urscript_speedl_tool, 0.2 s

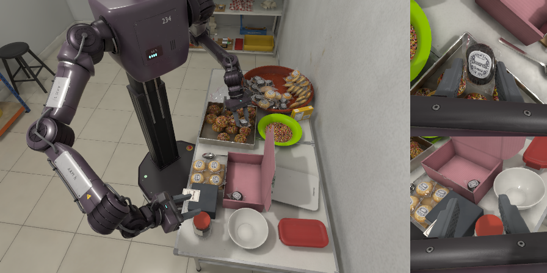R -64 731 328, 73 51 45, 52 0 -86, 50. L 151 823 775, 23 86 -46, -89 -1 -46, 40. Base. Camera 971, -2 77 64, 100 3 0

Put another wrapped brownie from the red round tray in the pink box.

speedl(in_tool([-0.001, 0.001, -0.001, 0.00, 0.00, 0.00]), a=5) # right
rq_move(140) # right
speedl(in_tool([0.120, 0.167, 0.100, 0.03, -0.11, -0.14]), a=5) # left
rq_move(164) # left
set_base([0.000, 0.000, 0.00])
